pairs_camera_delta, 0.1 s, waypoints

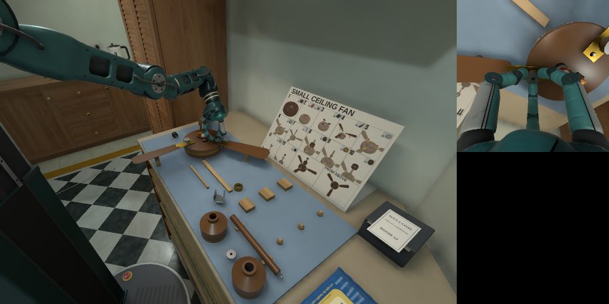R -49 -63 910, 3 82 58, -59 -45 67, 20, tips 0 -18 152, 16 9 152, -15 9 152. Base. Camera 566, -2 -81 -58

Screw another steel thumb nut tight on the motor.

position x=+0 y=+0 z=+1 rotation rx=+0.0 ry=-17.1 rz=-11.7 grip=+4 thumb thumb_x=+0 thumb_y=-2 thumb_z=+0 index index_x=+3 index_y=+1 index_z=+0 middle middle_x=-1 middle_y=+1 middle_z=+0 | base forward=+0 left=+0 turn_left=+0.0
